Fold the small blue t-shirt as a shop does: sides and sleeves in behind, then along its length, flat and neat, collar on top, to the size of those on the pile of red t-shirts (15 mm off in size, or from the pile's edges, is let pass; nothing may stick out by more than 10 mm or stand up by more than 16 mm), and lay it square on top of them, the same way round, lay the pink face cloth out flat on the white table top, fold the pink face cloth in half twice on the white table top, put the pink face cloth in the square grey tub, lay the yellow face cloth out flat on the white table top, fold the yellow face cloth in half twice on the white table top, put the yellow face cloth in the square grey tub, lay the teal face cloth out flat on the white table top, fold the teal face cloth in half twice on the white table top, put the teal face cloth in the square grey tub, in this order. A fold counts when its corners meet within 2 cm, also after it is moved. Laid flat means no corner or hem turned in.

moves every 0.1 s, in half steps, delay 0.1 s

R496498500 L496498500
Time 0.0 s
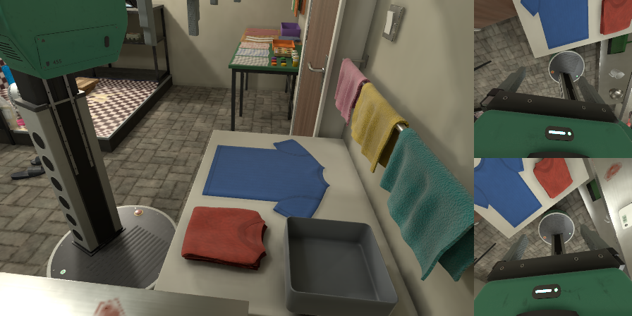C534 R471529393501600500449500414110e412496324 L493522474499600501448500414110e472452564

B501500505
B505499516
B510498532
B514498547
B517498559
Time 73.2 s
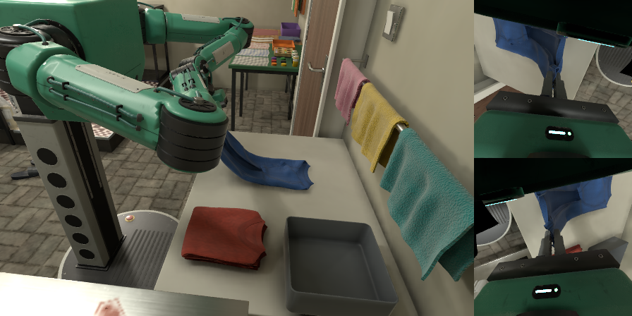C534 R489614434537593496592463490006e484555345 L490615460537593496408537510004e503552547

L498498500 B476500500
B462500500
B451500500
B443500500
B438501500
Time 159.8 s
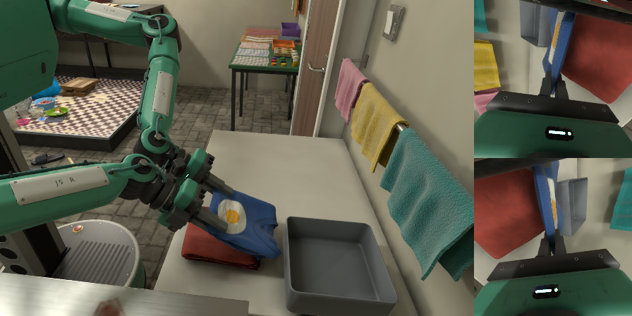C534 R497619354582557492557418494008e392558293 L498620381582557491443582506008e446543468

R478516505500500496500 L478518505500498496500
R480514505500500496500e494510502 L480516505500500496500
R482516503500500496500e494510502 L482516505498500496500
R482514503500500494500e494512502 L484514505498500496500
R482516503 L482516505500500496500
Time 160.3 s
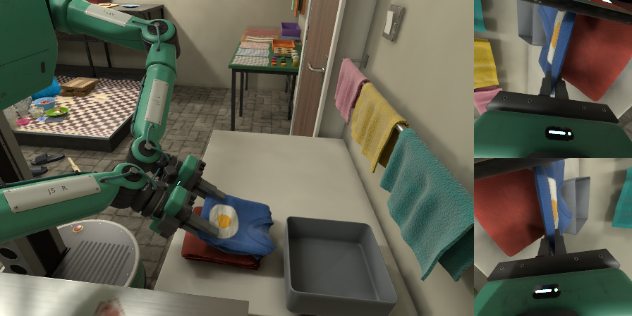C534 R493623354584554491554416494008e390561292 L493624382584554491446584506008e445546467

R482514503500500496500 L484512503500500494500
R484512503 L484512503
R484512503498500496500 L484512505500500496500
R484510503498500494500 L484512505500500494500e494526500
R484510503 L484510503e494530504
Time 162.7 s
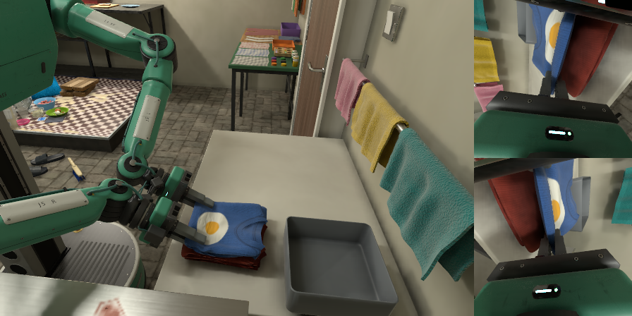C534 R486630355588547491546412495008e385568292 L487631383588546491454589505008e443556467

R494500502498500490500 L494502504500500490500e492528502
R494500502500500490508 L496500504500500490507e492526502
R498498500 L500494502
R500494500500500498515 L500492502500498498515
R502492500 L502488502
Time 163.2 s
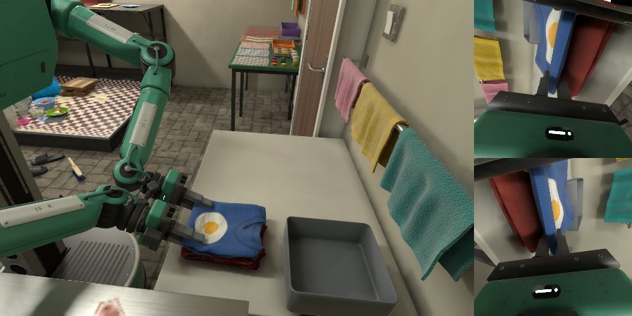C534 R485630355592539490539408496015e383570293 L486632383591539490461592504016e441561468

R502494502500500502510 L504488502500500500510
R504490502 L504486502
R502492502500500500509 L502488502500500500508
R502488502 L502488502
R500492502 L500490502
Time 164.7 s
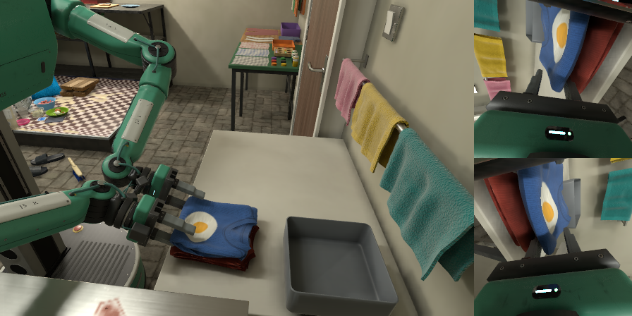C534 R478627356592538490538408495044e380569290 L479628384592539491461592504044e442561469

R474502503 L474500505e500498498
R472502505 L474500503
R468504505500500504500 L470500505500500502500
R464502506500500506500 L466498504500500504500
R462498506500500508500 L466494506500500506500
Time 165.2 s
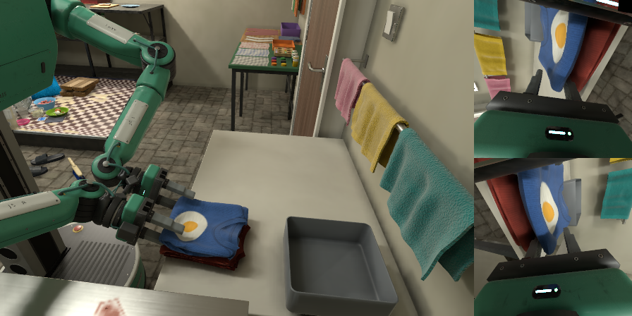C534 R473627356592538490538408495043e377569289 L473629384592539491461592504044e442561469

R464492506500498510500 L464490506500500508500
R468484505501498512500 L468482505501500512500
R472476505501500512500 L472478503501500512500e506484506
R482480505500500508500 L482482503500500508500
R492492502500500504500
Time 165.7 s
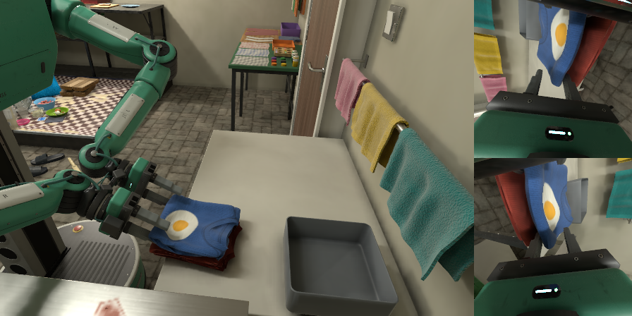C534 R463625357588547491547412495044e374566286 L464626385588547491453588505044e443560470

hold
hold
hold
hold
R500496504
hold
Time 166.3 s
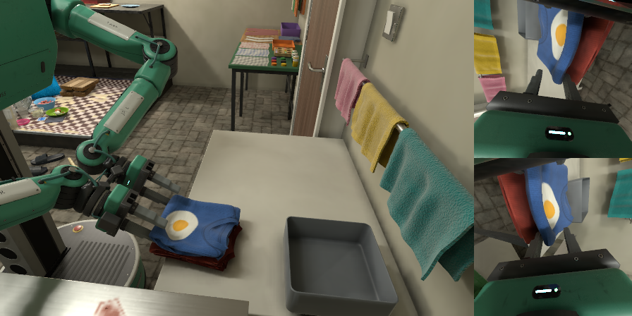C534 R462624357587549491548413495044e374565285 L463625385587548491452587505044e443559470

hold
hold
R490498502 L492498502
R482496503 L486498503
R474496505 L480498503
R472496505 L478496505
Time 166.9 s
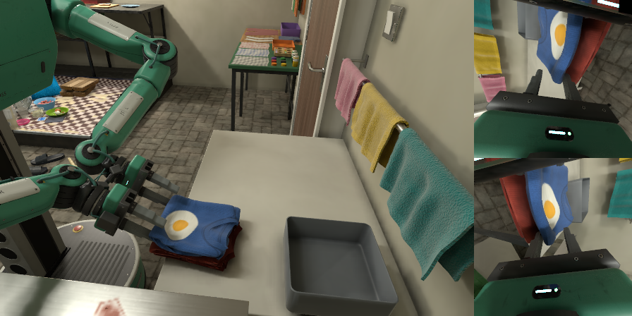C534 R461624357587549491548413495044e373565285 L462625385587548491452587505044e443560470

R472496503 L476496505
R470492505502502502500 L476496505
R464488506504504506500 L474494505500500502500
R462484506508504510500e492484490 L472492505500500504500
R466480506511506512500 L470490511500500506500
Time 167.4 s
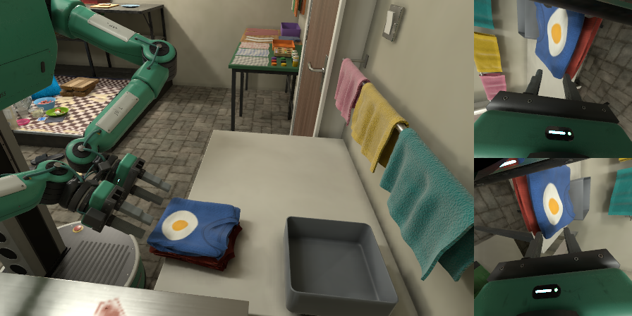C534 R454622358586550491550414493044e370564284 L457624386587549491451587505044e442561470

R472478505511508514500 L471486515500500508500e504492508
R478478505515512515500 L475482519500500510500e507490514
R484480505517518515507 L479482521501500512504e509488518
R488482507519522517500 L487480523503500514500
R492482508519522517500 L497476522503500518510
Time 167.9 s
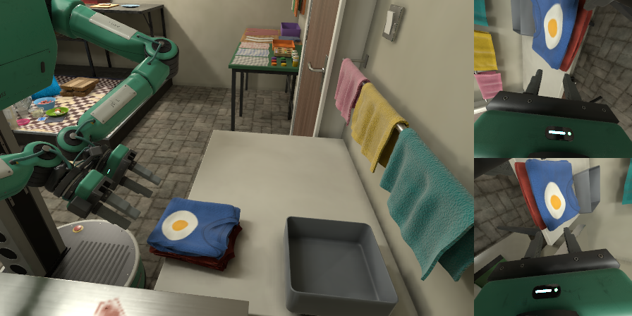C534 R447618359579561491558421480045e369561282 L450621389583555491446584506044e444559473

R492482508521524517500 L505472522501498520500
R490482510521524519507 L509470522501498520506
R493482512521524519500 L511466524501500522500
R495482514521524519500 L515464525503500522505
R495484514521524519500 L517464525503500522500
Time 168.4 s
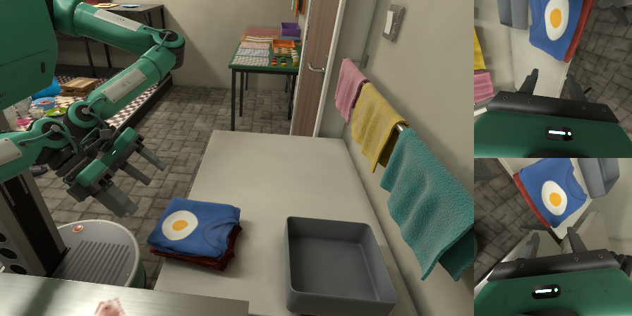C534 R445614361564576488563440451058e373560283 L451614395571570492431572507060e447554483

R495486514521526519508 L519464523501500524506
R497488514521526519500 L521466525501500524500
R497490514521524521500 L523468525501500522506
R497492512521524519500e516492505 L525474523503500522500
R499492512521524519507 L525480521503500522505
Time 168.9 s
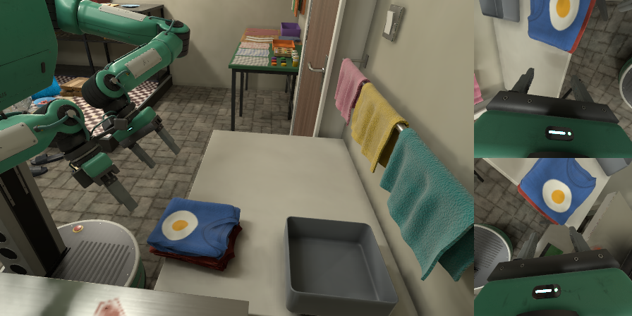C534 R444611364546588492558463427066e378560285 L457605401555583494417555509077e449548494

R501496512517528517500 L523488519503500522500e501488524
R499498514511530518500 L523492517501500520505e501490520
R499500514509530516500 L525496515501500518500e501494516
R499498512509530516506 L527498515501498518504
R500498510507530516500 L527498513501500516500
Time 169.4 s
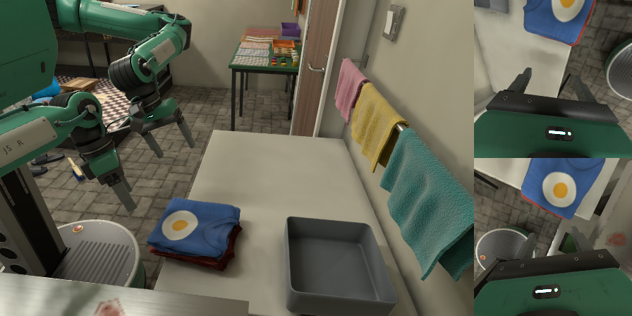C534 R444610367531595495543481412073e384560288 L463602405540592496409540510087e450545500

R499500512507528514500 L527498513501500514500
R501500514507528514500 L529498513503500514500
R499502512507526514506 L531496511503500514507
R499502512505524514500 L528498509501500514500
R498502510505524512500 L526498509501500514500
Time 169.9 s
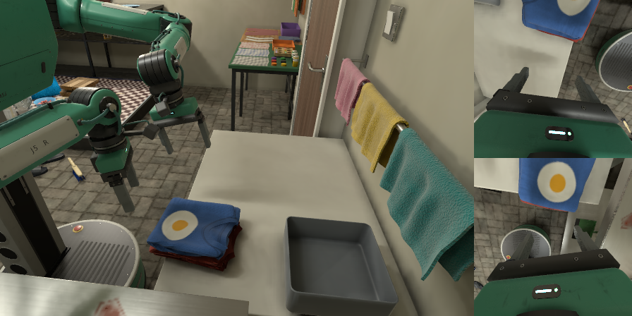C534 R445610370516599496518493402085e389563293 L472602408524597498404525510098e450545502

R501502512504522510500 L526498509501500512500
R498504510504522510500 L524496507500500510500
R498502510504520510500 L522498505500500510500
R498502508504518510505 L520498505500500508507
R498502508504514508500 L518498505500500508500
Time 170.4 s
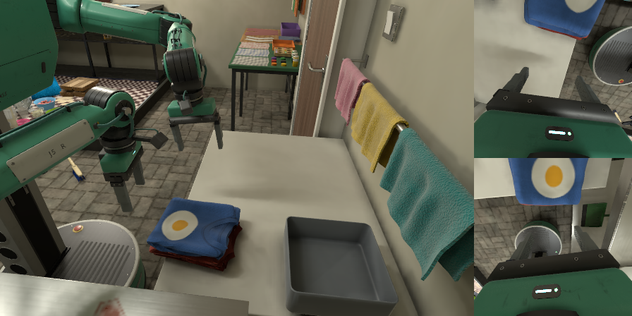C534 R445612372505600498498498400085e392566296 L479602409513599499401513511098e450545501

R498502508502512506500 L516498505500500506500
hold
hold
R498498502500500500500 L498498502
hold
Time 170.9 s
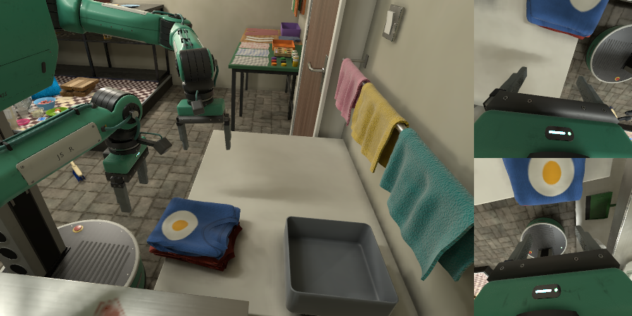C534 R445612373500600500490500401090e393567297 L483602410509600499401509511105e450545499

hold
hold
R498512502
R498528502
R500544502
R502552502
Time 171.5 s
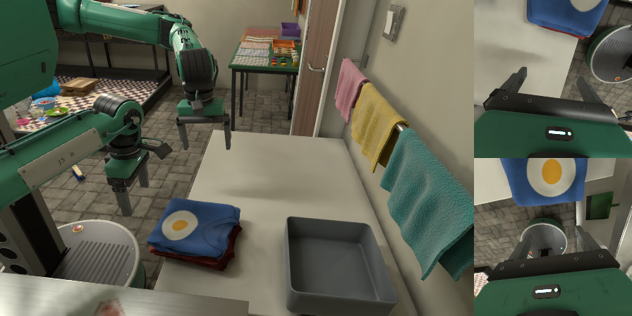C534 R445616373500600500490500401090e392568297 L483602410509600499401509511105e450545499

R502556504
R504560502
R506562502
R508564504e501518512
R514556503
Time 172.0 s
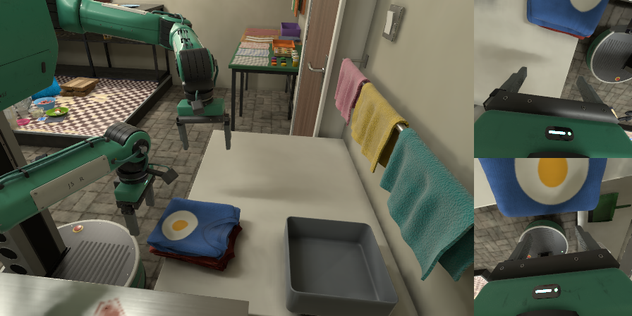C534 R447633374500600500490500401090e390574299 L483602410509600499401509511105e450545499

R518546501
R524528499
R528510499
R524500499
R516498499
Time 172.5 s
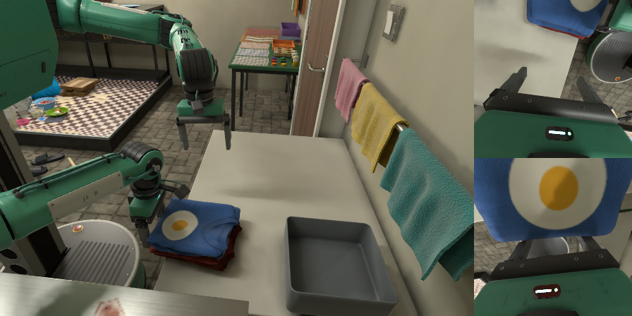C534 R452641373500600500490500401090e392577303 L483602410509600499401509511105e450545499

R512498501
R514498501
R518498499
R520498499
R520498499
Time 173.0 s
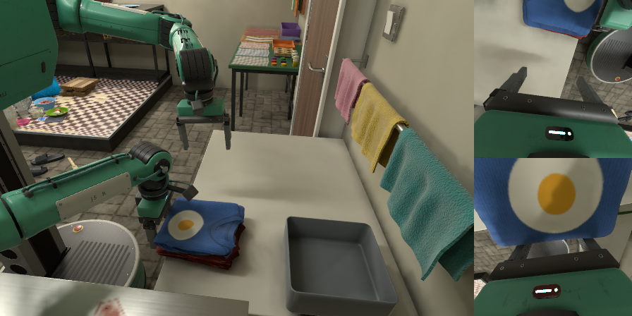C534 R457642373500600500490500401090e394577304 L483602410509600499401509511105e450545499

R520498499
R522498499
R522498499
R522498499
R520498499
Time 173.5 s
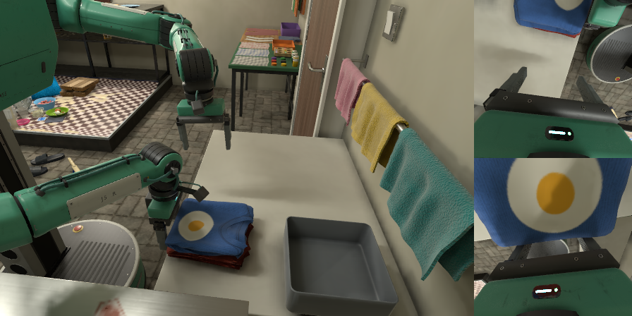C534 R463642372500600500490500401090e397577307 L483602410509600499401509511105e450545499

R520498499
R518498499
R516498501
R516498501
R514498499
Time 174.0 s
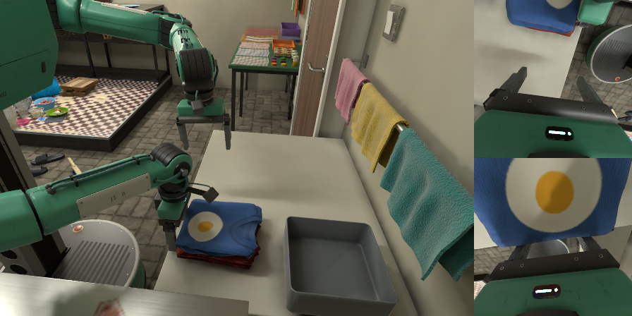C534 R468642372500600500490500401090e399577309 L483602410509600499401509511105e450545499

R512498499
hold
hold
hold
R484490503
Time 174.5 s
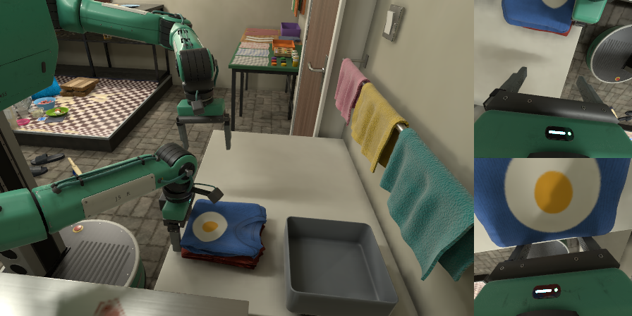C534 R471642371500600500489500401090e401577310 L483602410509600499401509511105e450545499

R470482503
R464470502500498500500
R468460501500496500495e493482480
R476444499500492500500
R482432495500490500497
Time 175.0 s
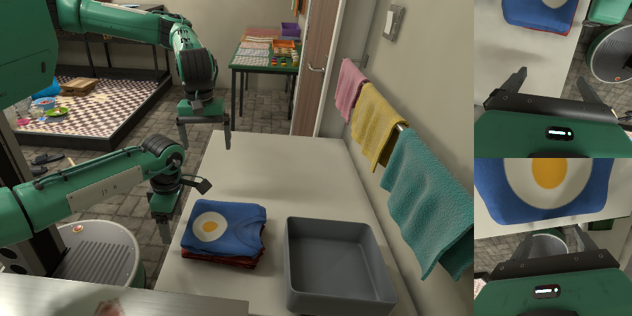C534 R464635372500600500492500400085e398575306 L483602410509600499401509511105e450545499

R486422493500486500500
R488420491500484500500
R487432489500480502500
R489448486500474502493
R491460484500468500500
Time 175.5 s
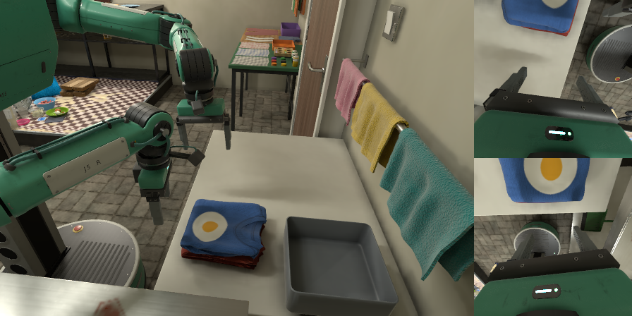C534 R461617369500600500507500400075e397567301 L483602410509600499401509511105e450545499

R491464484500466500500
R491466480500466500500
R491466480500466500494
R491470478500466500500
R491474478500466500500e491476484
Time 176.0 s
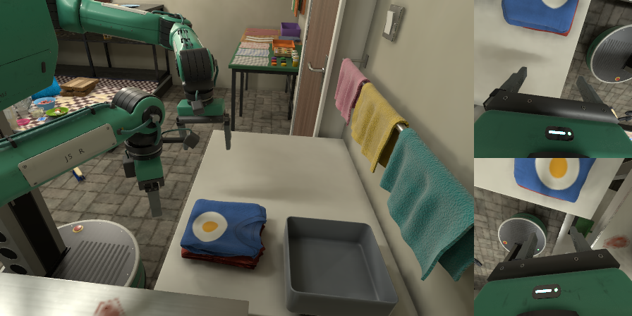C534 R459608363500600500537500407069e395561296 L483602410509600499401509511105e450545499

R493478478500466500500
R493482476500468500500
R493486476500470500500
R495488478500474500500
R495490480500476500500
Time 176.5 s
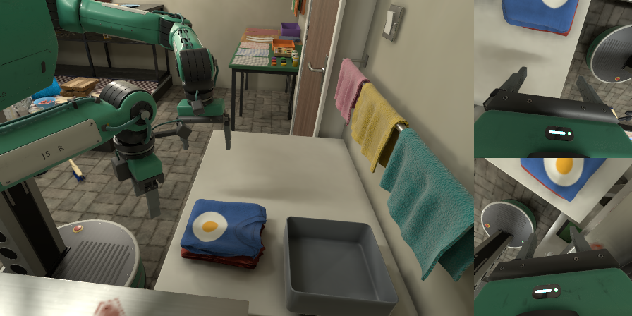C534 R457604357500600500561500421069e391556291 L483602410509600499401509511105e450545499

R495492480498478500491
R495494484498480500500
R497498488500484500500
R498498492
hold
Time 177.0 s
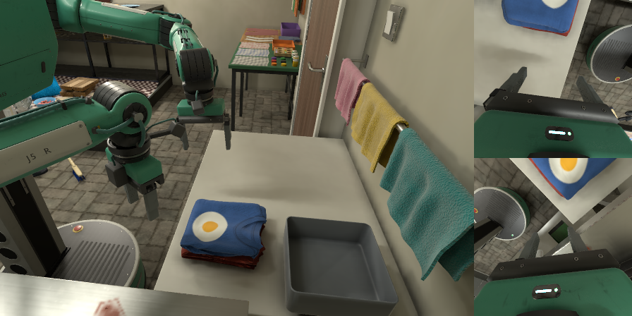C534 R457602353500600500575500434060e388554289 L483602410509600499401509511105e450545500

hold
hold
B502501500
B509503500
B520505500
B530508499
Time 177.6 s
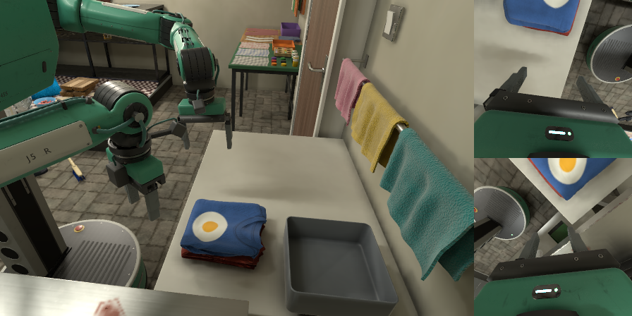C534 R458602352500600500575500434060e389554289 L484602410510600499401510511105e451545500

B539511499
B545513499
B550514500
B552514500
B552514500
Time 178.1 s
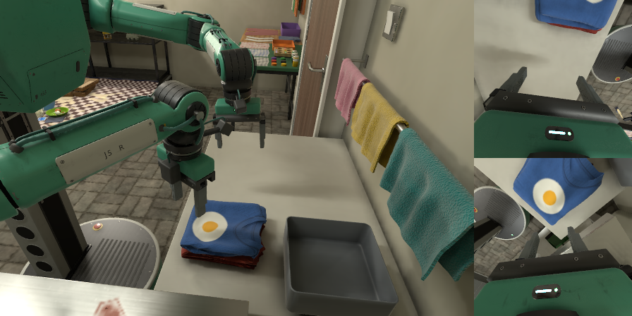C534 R482602356500600500575500434060e410554293 L508602414509600499401509511105e472545503

B550514499
B546513499
L494496502500500500500 B540511499
B531509500
B521506500
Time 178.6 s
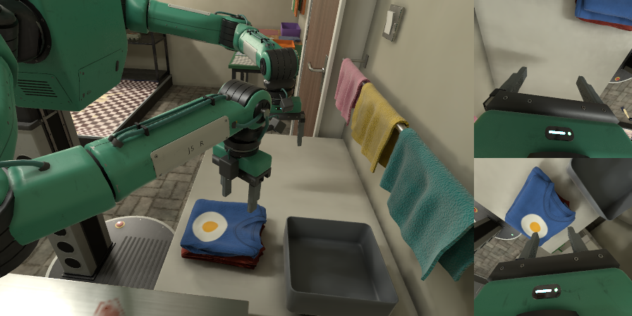C534 R505603360500600500575500434060e436554297 L531603417509600499401509511105e498545507

R494496502 B511503500
hold
hold
hold
hold
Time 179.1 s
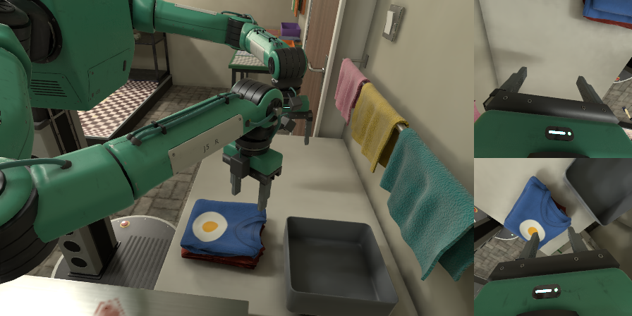C534 R510602360500600500575500434060e441554297 L536602418509600499401509511105e504545508

R502500502 L502500502
R498502496502494498500 L498502494498506502500
R493504488504488498507 L495502486496512502500
R491508482506484496500 L493504478494518504500
R493510478508480496504 L493506474494520506500
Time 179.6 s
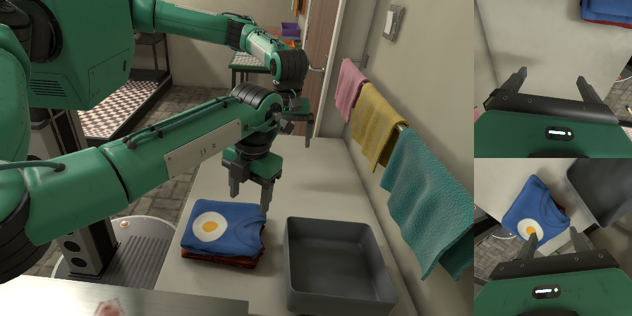C534 R510603359501600502579501438067e440554297 L536603416507600497402508517105e504546507

R493514474510476494500 L495510470494524506500
R493516472510474494506 L494512466492526506500
R491516470512472493500 L494512464490528508500
R491516468512472493506 L492510462490530508500
R490518466512472493500 L492510462492530508500
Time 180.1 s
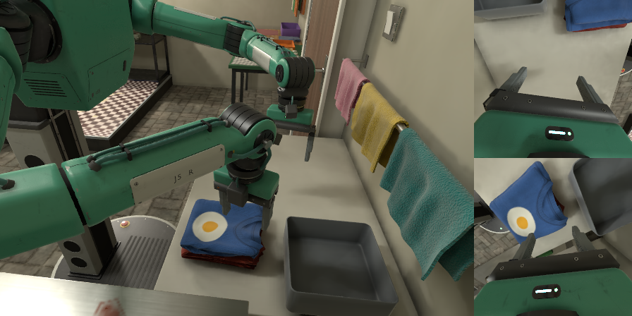C534 R508608351504599512591501458083e430553292 L535606407499599490408503539105e504549501

R491518468512470493505 L492512460492532508500
R493518468512470493500 L494512462490532506500
R493518468512470493505 L494512462490530506500
R491516470512472493500 L494512464490528508500
R491514470510474494500 L492510466492526508500
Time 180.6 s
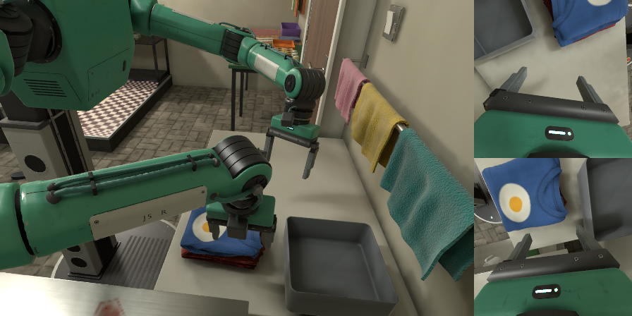C534 R507613342505597524599499484093e421552288 L534610396487598484422500563105e502552491

R493514474510476494500 L493508468492524506500
R493512476508478496507 L495506472494522504495
R493510482508482496500 L495508478494520504500
R495506486506486496500 L495506482496516504500
R496504492502492498500
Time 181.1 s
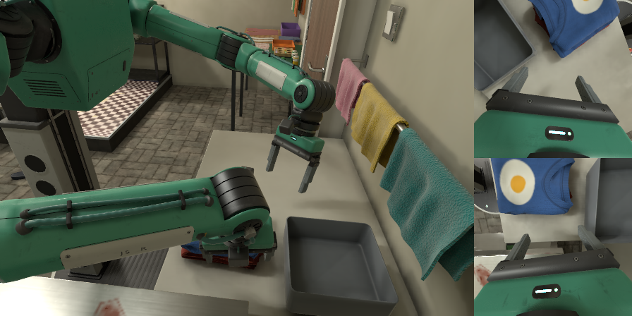C534 R505617336504594533600495502100e416552286 L533612389479596482436500577100e499554480

L498498500498502500500
hold
R498496504500500500500
hold
hold
hold
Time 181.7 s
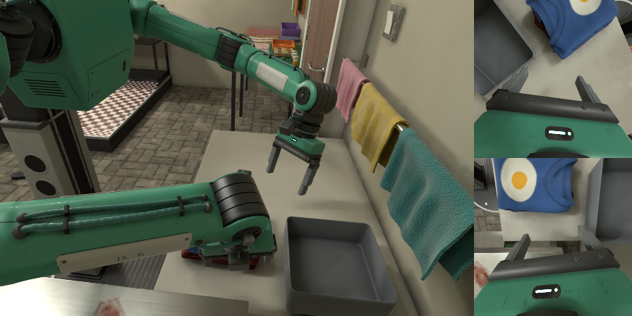C534 R505618335504594534600494506100e415552286 L533613387477596482439500579100e498555478

hold
R498498504 L496498506500494502500e500494502
R498498504498500500500 L494498510498488502500
R498496506 L493496514498484504500
R500496508496502500493 L493498518498482506494
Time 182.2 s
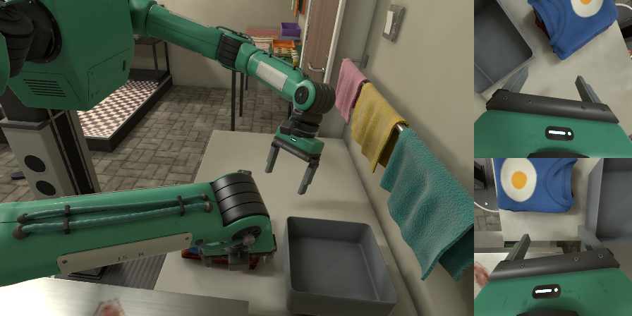C534 R505618335504594534600494506100e415552286 L532613388477595480436500577100e499554480

R500496506 L491498516496480506500
R500496506496502500500 L491498518496478506500
R500496506 L489498519496478506500
R500496508496502502494 L489498519496476508494
R500496508496502502500 L489498519496474508500
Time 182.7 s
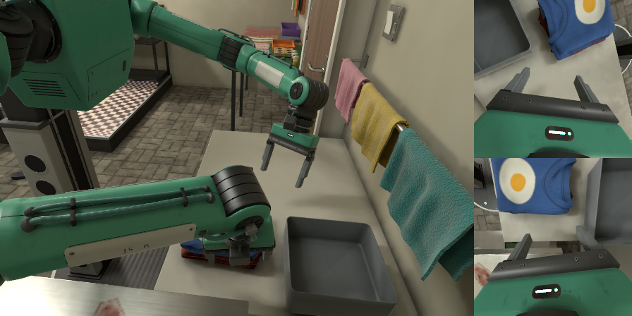C534 R505617336504595531600495504087e416552287 L530613392476593473421498562088e500558489

R500494508496502500500 L491498520496472508500
R500494508494502500500 L491498520496470508500
R500494508494502500492 L489498521494470510492
R500496510496502500500 L487498519494468510500
R500496510496502500496 L489498519494468510496e496512540
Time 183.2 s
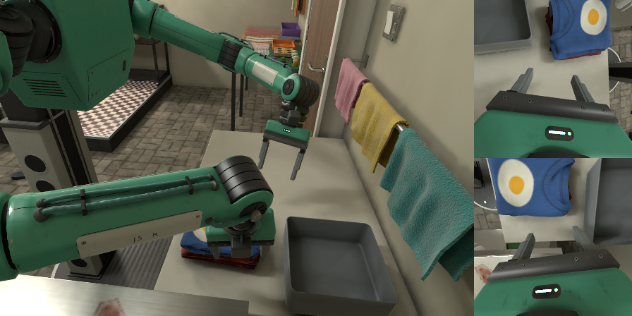C534 R506616338503596526600496503079e418552287 L528613397477590463408492539080e500562500

R500496510494502500500 L487498519496466510500
R500496508494502500496 L487498517496466510496
R500496510494502502500 L487498515494466510500
R500494510494504502495 L489498515494464510496
R500494510494504500500 L489500515494464510500
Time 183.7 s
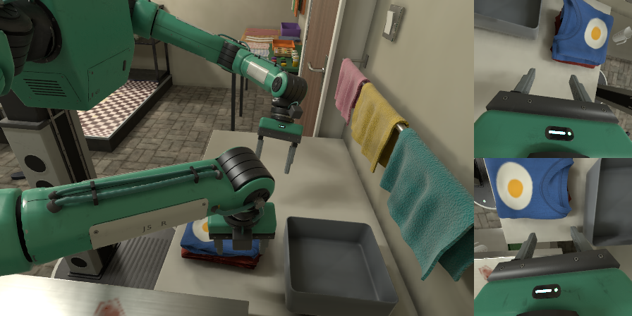C534 R507616340502598522600497501066e421553288 L525613401482587453402484509068e498566511

R500494510496502500496 L489498513494464510496
R500494510496502500500 L488498511494464510500
R502494510494502500495 L488498507495464512495
R500496510494502500500 L488498505495464514500
R500496510494504502496 L488498505493466516500e491512518
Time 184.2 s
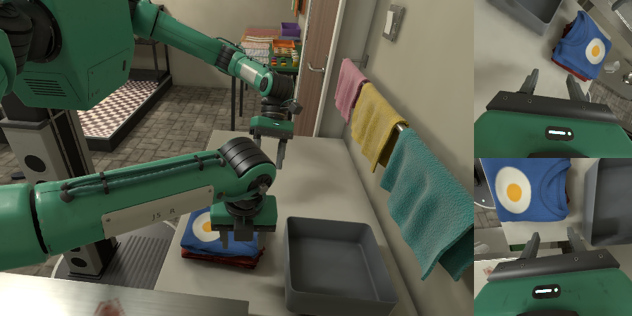C534 R507615342503598517600498498057e423553289 L523613403490583445406474477059e495571520

R500496510494504502500 L488502505491470520500
R500494510494502500496 L488502503489474525493
R500494510494502500500 L490506500489476527500
R500494510494502500495 L490506500489476527500
R502496510494502500500 L490510500489476529500
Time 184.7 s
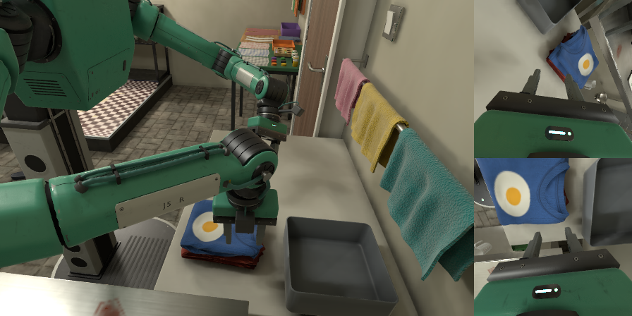C534 R508614344502599512600499496044e426554290 L520614403489576436423453457052e492576525

R500496510494502500500 L490510498489476527493
R500494510496504502500 L490514498489478527500
R500494510496504502493 L490514496489478525500
R500496510494502500500 L492516496489478525500
R500496510494502500500 L492514494489480523494
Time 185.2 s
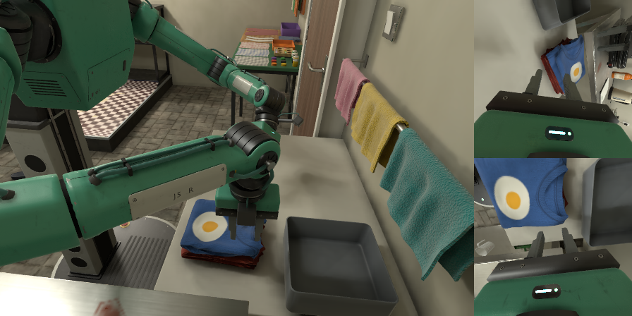C534 R509614346501600508600500493037e429555292 L518618402486567427447433449045e486584527

R500496508496502500500e516496505 L492514496491480522500
R500496506496502500493 L492514494491480520500
R500496506496502500500 L492514494491482520500
R500494508496502500500 L492514494493484518500
R500496508496502500500 L492514494493484518500
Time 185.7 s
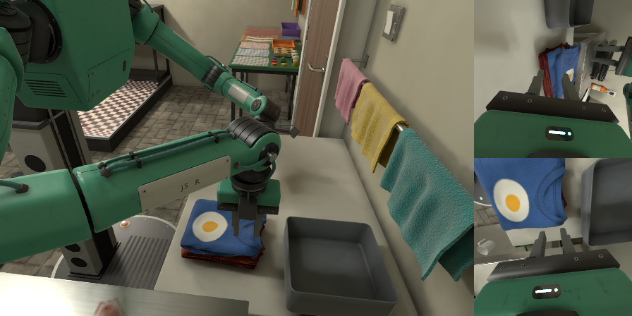C534 R509613348501600503600500491030e432554292 L517622401487558419471420447039e481591528

R500496508 L494512494493484516500e488514497
R498496506496502502500 L494512494493486514500
R498496506496502502494 L496510494495488514491
L494510494495490512500
R500496504498500500500 L496506494496490510500
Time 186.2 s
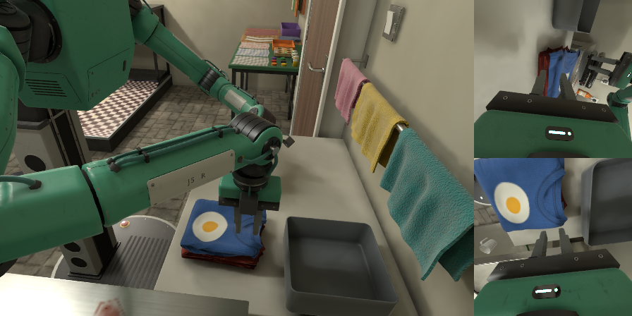C534 R509613349500600501599500490024e434554294 L515625399490552415490414449030e477595527

hold
L498500502498498502500
hold
L498498502
hold
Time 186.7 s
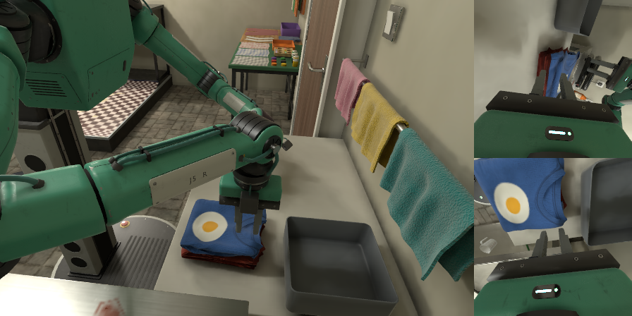C534 R510613349500600500599500490024e435554294 L515626398491550414495413450030e475597527

hold
hold
L496498496498500500500
L494500490494500500500
L491500482492500500500
R498498502 L491500478490500500500
